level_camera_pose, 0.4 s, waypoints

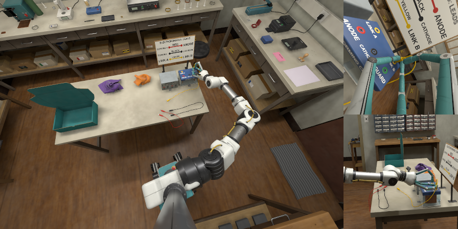R 198 869 845, -36 36 86, 73 -46 50, 9, tips 0 -8 199, 12 7 167, -7 9 200. Base. Camera 1820, 0 92 40, 100 0 0
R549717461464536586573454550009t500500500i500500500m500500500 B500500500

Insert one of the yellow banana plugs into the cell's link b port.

R549718461465537586573454550018t500491500m495503500
